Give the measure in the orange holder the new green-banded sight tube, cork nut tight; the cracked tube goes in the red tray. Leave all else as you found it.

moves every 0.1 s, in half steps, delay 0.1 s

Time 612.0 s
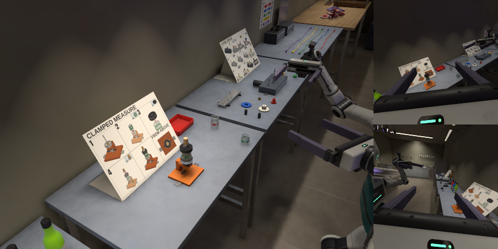C532 R602629531442507419419504558128e684683568 L580618427449507586586508551128e593677335

hold
R500496500 L500496500
R500488500e500488500 L500488500e500488500
R500476500e500476500 L500476500e500476500
R500466500e500466500 L500466500e500466500
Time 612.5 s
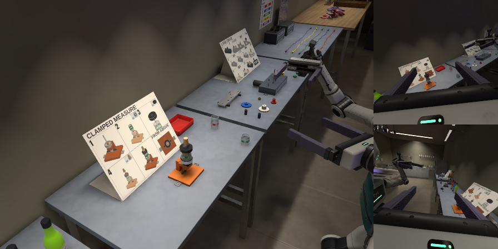C532 R602625531442507419419504558128e684680568 L580614427449507586586508551128e593674335

R500458500e497458501 L500456500e500456500
R500450500e496454500 L500450500e497450501
R500454500e497456501 L500456500e500454500
R500460500e500460500 L500460500e500460500
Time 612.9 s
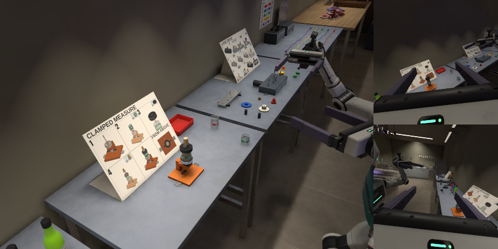C532 R602615531442507419419504558128e683671568 L580604427449507585586508551128e593664335

R500462500e502460501 L500460500e500462500
R500464500e502462501 L500462500e500464500
R500464500e500466500 L500464500e500466500
R500464500e500464500 L500464500e500466500
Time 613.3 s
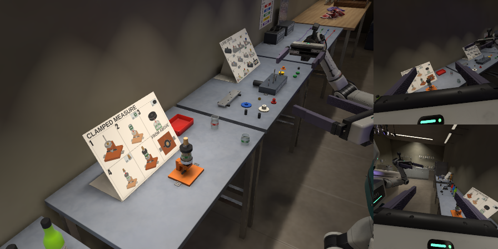C532 R602608531442507419419504558128e683662568 L580597427449507586586508551128e593655335

R500462500e500462500 L500462500e500462500
R500462500e500462500 L500464500e500464500
R500462500e500462500 L500462500e500462500
R500462500e500462500 L500460500e500460500
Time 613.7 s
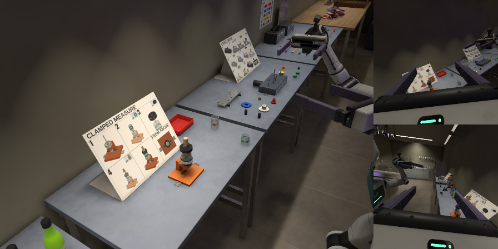C532 R602599531442507419419504558128e683654568 L580588427449507586586508551128e593647335

R500462500e500462500 L500462500e500462500
R500464500e500464500 L500464500e500464500
R500464500e500464500 L500464500e500464500
R500462500e500464500 L500464500e500464500
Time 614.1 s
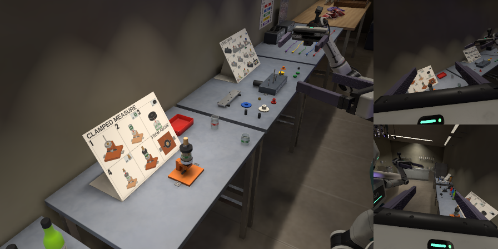C532 R602591531442507419419504558128e683646568 L580580427449507586586508551128e592638335

R500466500e500466500 L500466500e500466500
R500470500e503468499 L500468500e501470498
R500476500e507472499 L500476500e504476497
R500486500e505482498 L500488500e503488499
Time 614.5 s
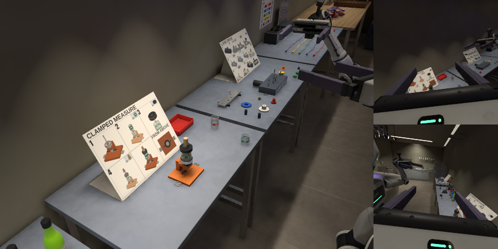C532 R602584531442507419419504558128e684639568 L580573427449507586586508551128e593632335

hold
hold
hold
hold
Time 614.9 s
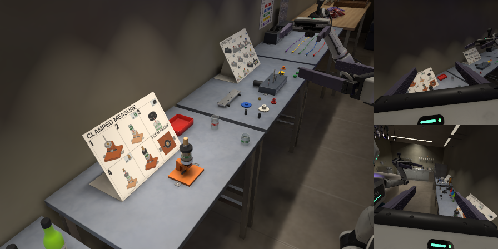C532 R602584531442507419419504558128e684638568 L580573427449507586586508551128e593632335

hold
B504500499
B513500497
L497500501 B526500493
B538500490
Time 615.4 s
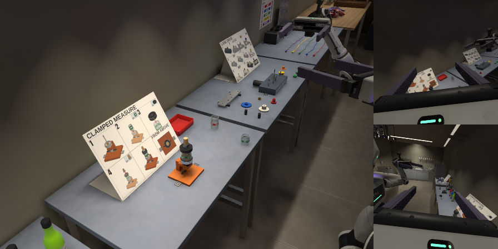C532 R600583533442507419419504559128e680638570 L577573429449507586586508550128e587632338

B548499487
B556499485
B561499484
B563499484
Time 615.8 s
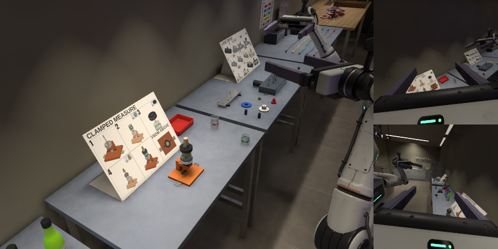C532 R584584545438507422422504562128e664638579 L556573442453507588588508547128e561632352

B562499484
B558499484
B552499486
B544500488
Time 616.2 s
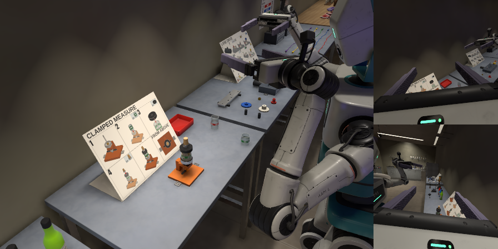C532 R562584562434507425425504566128e647638590 L529573461458507590590508542128e533632368

B533500491
B520500495
B508500498
hold
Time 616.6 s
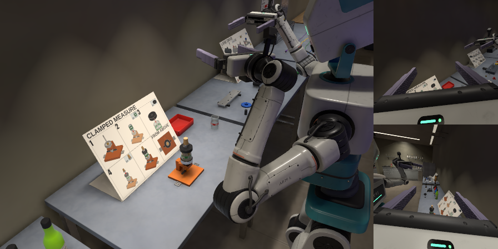C532 R555584568433507426426505567128e641638594 L520573467459507591591508540128e523632374

hold
hold
hold
hold
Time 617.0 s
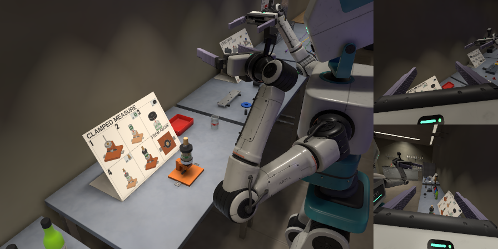C532 R556584568433507426426504567128e641638594 L521573467459507591591508540128e523632374

hold
R485530490504506488500 L488526514480502512500
R470564479509514475500 L474556531459506526500
R456594472513522464500 L464582546442512537500
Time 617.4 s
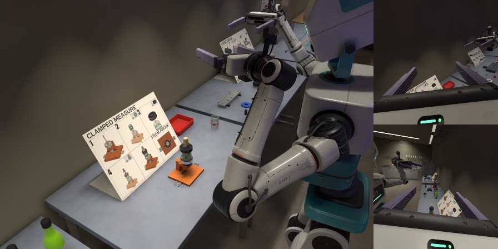C532 R553588566431513429429507570128e643638594 L519577469460514590591518538128e522630375

R449612468516526458500 L457602554432518543500
R448618465517530457500 L459612555426528544500
R448620465517532457500 L462616554423536542500
R447620467517534457500 L466618550425542539500
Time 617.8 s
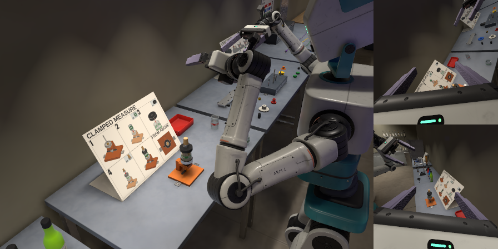C532 R542612559427542447449518584128e645635595 L510599481465547581582558502128e517626384

R449618468517536459500 L468622546426548535460
R450616466518538462500 L471622541428556532460
R452614467517538464500 L473620538431562527460
R452614467517540464500 L474620531434568521500e488486564
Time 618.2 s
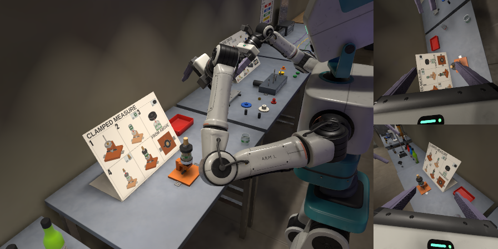C532 R531638551433569473479517596128e631634594 L504626491476579557553560440128e513624400

R454612468518540467500 L473620524437570516460e492474557
R461596472518536471500 L471616516442574510473e494476562
R468580478517530477500 L472608510446574503500
R476556485512522486500e455504478 L474592506454568498500e501482569
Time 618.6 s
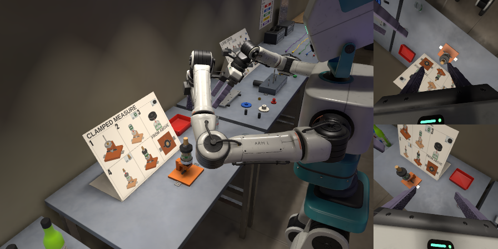C532 R521663545450586503512504599128e609636585 L497654495493598520497520402075e512620414

R487534491507514492500e463508476 L478572504464558494500e502474560
R494514494503506495500 L484544500475540496500e507480542
L489526499486524497500e504488530
R501500498 L494514499494512499500
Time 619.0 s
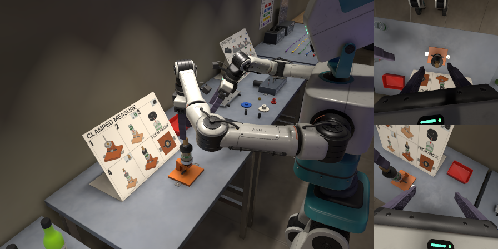C532 R519668543454588509519500598128e604637582 L493665496500600501467501406075e513615425

L500510500
hold
L499502502
hold
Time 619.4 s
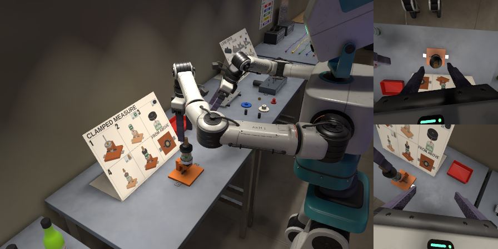C532 R519668543454588509519500598128e604637582 L493667496500600500464500407075e513616425

L500500500
hold
hold
L500520500500510500465
L501542498500522500500
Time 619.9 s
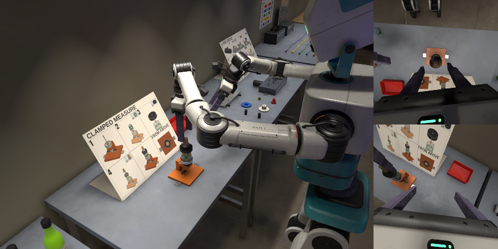C532 R519668543454588508519500598128e604637582 L493669496500600500461500408075e513617425

L501550498500528500500
L500546500500526500500
L500538500500520500500
L500526500500514500500
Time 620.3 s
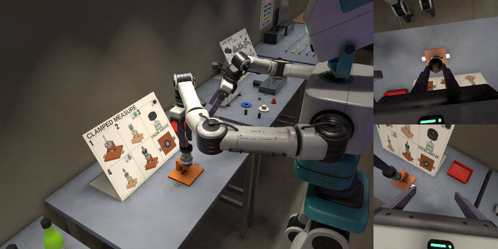C532 R519668543454588508519500598128e604637582 L493679495500600500445500417040e513621424

L500512500500508500500
hold
hold
L500500500502500501460
hold
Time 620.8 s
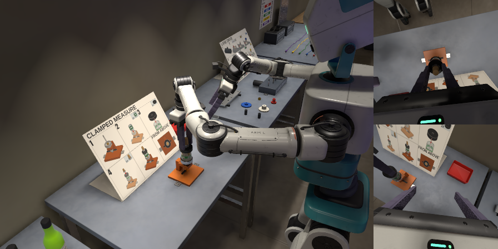C532 R519668543454588508519500598128e604637582 L493680495500600500442500419040e513622423

hold
hold
hold
hold
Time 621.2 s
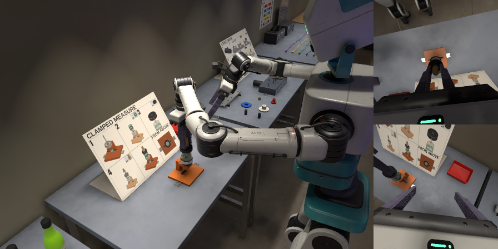C532 R519668543454588508519500598128e604637582 L493680495500600500442500419025e513622423

hold
hold
L500500500498454499500
L500500500498410499500
L500500500500394500500
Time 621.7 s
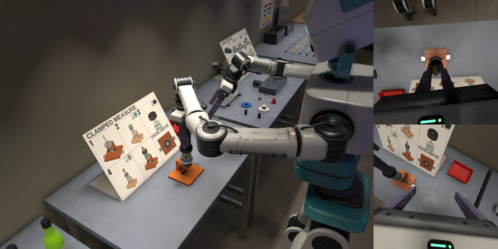C532 R519668543454588508519500598128e604637582 L493680495500600499471499404025e513622424

L502500501502394501500
L502500501502392501500
L502500501501392498500
L502500501501392498500
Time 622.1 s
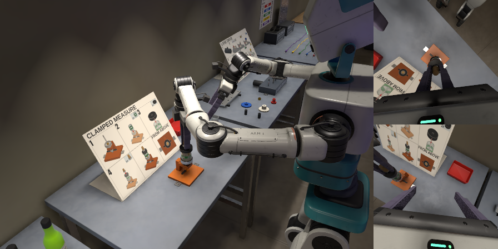C532 R519668543454588508519500598128e604637582 L493680495500600500549500413024e513623424

L502500501500394500500
L501500503500394500500
L501500503500394500500
L499500502502394501500
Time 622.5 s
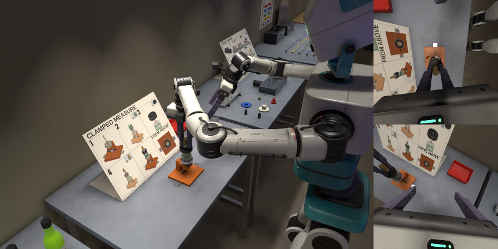C532 R519668543454588509519500598128e604637582 L493680495500600500599500485024e513624424

L499500502500394500500
L499500502500394500500
L499500502502394501500
L499500502500394500500
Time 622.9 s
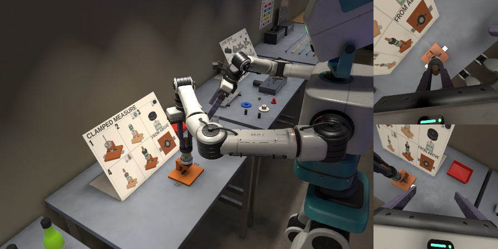C532 R519668543454588509519500598128e604637582 L493680495500600500585500552024e513625424

L499500502500394500500
L499500502501394503500
L499498502499394502500
L499498502500394500500
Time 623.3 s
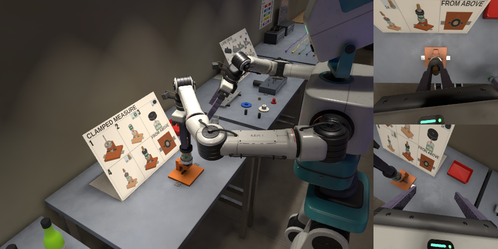C532 R519668543454588509519500598128e604637582 L493680495500600500522500598024e513626424

L499498502500394500500
L499498502500394500500
L499498502500394500500
L500498500500394500500
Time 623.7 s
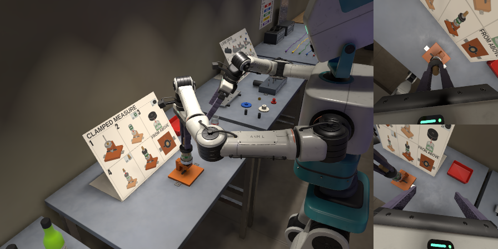C532 R519668543454588509519500598128e604637582 L493680495500600500445500583024e513627424

L500498500500394500500
L500498500500394500500
L500498500500402500510
L500498500500440500509
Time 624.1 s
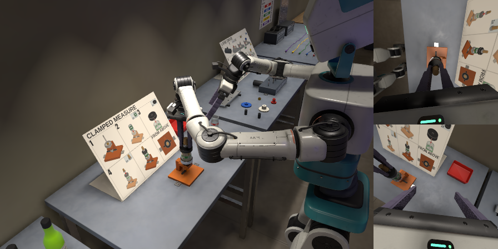C532 R519668543454588508519500598128e604637582 L493680495500600500402500521024e513628425

L500498500500478500500
hold
L500502500500508500500
L500502500500546500500
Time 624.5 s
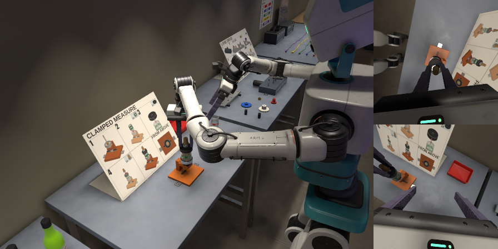C532 R519668543454588508519500598128e604637582 L493680496500600500402500518033e513628425

L500500500500586500500
L498500499500602500500
L498500499500606500500
L500500500500606500500
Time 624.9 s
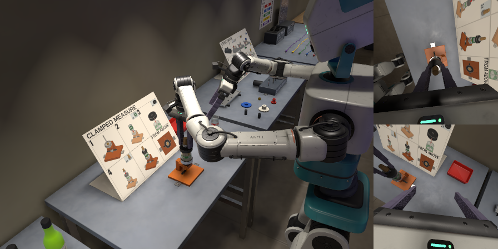C532 R519668543454588508519500598128e604637582 L493680495500600500434500575033e513627424

L500500500500606500500
L500500500500606500500
L500500500500606500500
L500500500500606500500
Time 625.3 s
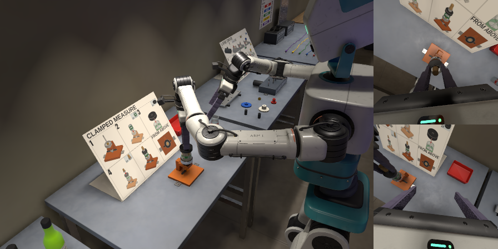C532 R519668543454588508519500598128e604637582 L493680495500600500508500600033e513625424

L500500500502606501500
L500500500502606501500
L500500500500606500500
L500500500500606500500
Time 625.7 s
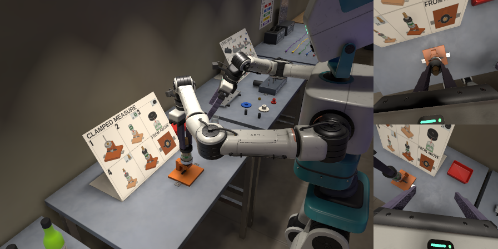C532 R519668543454588509519500598128e604637582 L493680495500600500577500563033e513624424

L502500501500606500500
L500500500500606500500
L500500500500606500500
L500500500500606500500
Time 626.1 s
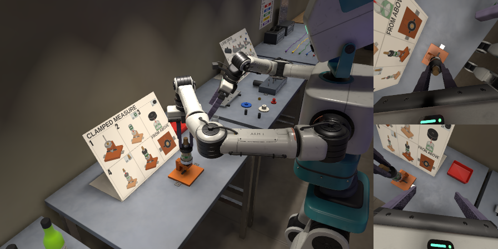C532 R519668543454588508519500598128e604637582 L493680495500600500599500488033e513623424

L500500500500606500500
L500500500500606500500
L500500500500606500500
L500500500500606500500
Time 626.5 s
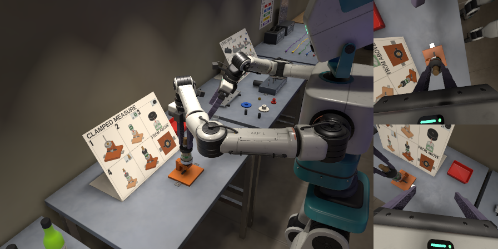C532 R519668543454588508519500598128e604637582 L493680495500600500560500420033e513622424

L500500500500606500500
L500500500500606500500
L500500500500606500500
L500500500500608500500
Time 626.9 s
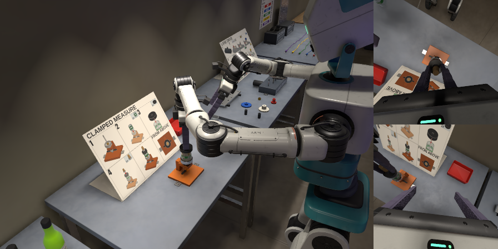C532 R519668543454588508519500598128e604637582 L493680495500600500484500401033e513622423

L500498500500600500500
L500498500500562500500
L500500500
hold
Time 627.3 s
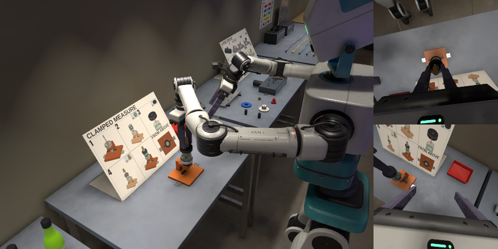C532 R519668543454588508519500598128e604637582 L493680495500600500440501420033e513621423

L500502500500500500467
hold
L500500500
hold
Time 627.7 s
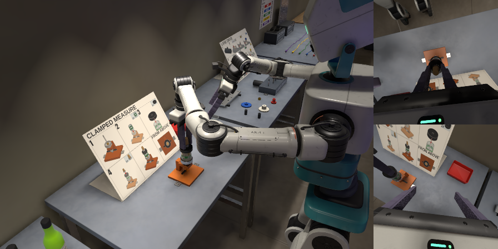C532 R519668543454588508519500598128e604637582 L493680495500600500440501420029e513622423

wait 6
L502498501
hold
hold
L502498501500454500500
L502498501500410500500
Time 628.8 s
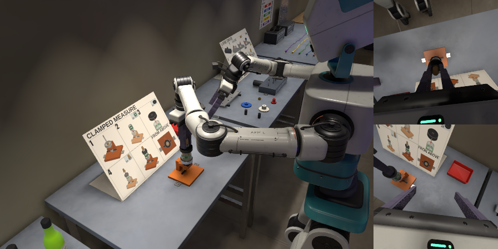C532 R519668543454588508519500598128e604637582 L493680495500600500444500417024e513622423

L502498501500396500500
L502498501500394500500
L502498501500394500500
L502498501500394500500
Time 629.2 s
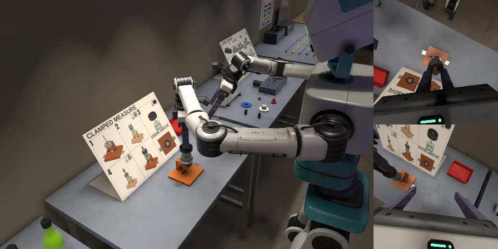C532 R519668543454588509519500598128e604637582 L493680495500600500520500402024e513622423

L502498501500394500500
L502498501500394500500
L502498501501394498500
L502498501501394498500
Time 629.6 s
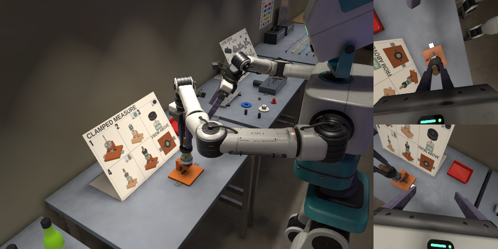C532 R519668543454588509519500598128e604637582 L493680495500600500584500446024e513623423

L501498503500394500500
L501498503500394500500e502512505
L501498503501392498500
L501498503501392498500
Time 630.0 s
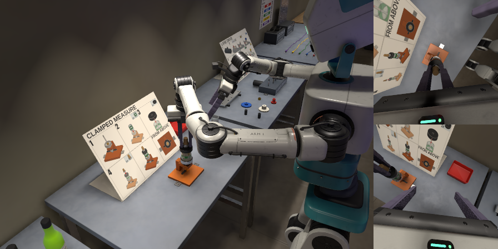C532 R519668543454588509519500598128e604636582 L493680495500600500597500523024e513625424

L501498503500394500500
L501498503500394500500
L501498503500394500500
L501498503500394500500
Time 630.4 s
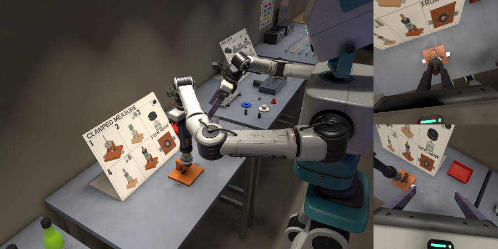C532 R519668543454588509519500598128e604637582 L493680495500600500542500591024e513626424

L501498503500394500500
L501498503500394500500
L501498503500394500500
L502498501500394500500
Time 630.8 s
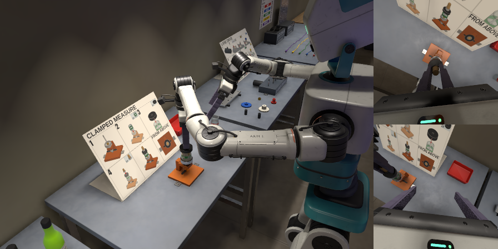C532 R519668543454588509519500598128e604637582 L493680495500600500473500596024e513627425

L500498500500394500500
L502498501500394500500
L502498501500392500500
L502498501500400500510
